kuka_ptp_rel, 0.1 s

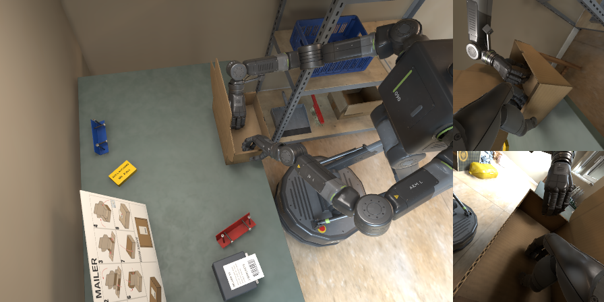R joints 52 20 -33 44 75 -83 -86, 556 -199 817, 0 0 -100, 2 100 0, 38, tips 14 21 124, 21 73 125, 4 74 125, -13 75 122, -28 77 109. L joints 75 24 -101 86 53 -27 -15, 542 -12 864, 52 3 -85, -8 100 -1, 20, tips 15 -29 125, 21 -64 125, 4 -64 125, -12 -65 122, -27 -66 109. Torso joints 341. Base. Camera 820 513 1960, -15 -44 -88, -98 15 9

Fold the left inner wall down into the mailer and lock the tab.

R: PTP_REL {A1 -0.01, A2 -0.02, A3 0.00, A4 -0.07, A5 0.00, A6 0.03, A7 -0.05}
R: GRIP(38.8)
L: PTP_REL {A1 -0.14, A2 0.00, A3 0.14, A4 -0.03, A5 -0.02, A6 -0.06, A7 -0.13}
L: GRIP(19.8)
